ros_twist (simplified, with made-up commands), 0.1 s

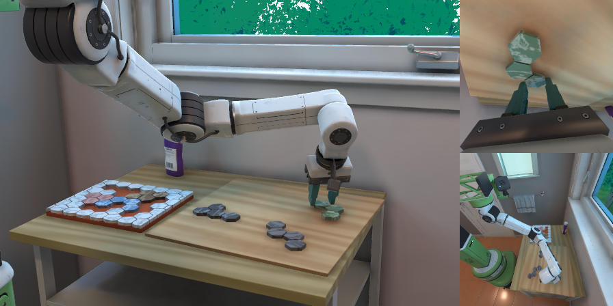R 756 -385 34, 43 16 -89, -34 94 0, 37. Base. Camera -498 -452 496, 94 22 -27, 22 -98 -2

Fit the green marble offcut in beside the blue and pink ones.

twist: {linear: {x: -0.015, y: 0.087, z: 0.080}, angular: {x: -0.07, y: 0.02, z: -0.27}}
gripper: {position: 0.025}
cmd_vel: {linear: {x: 0.000, y: 0.000}, angular: {z: 0.00}}
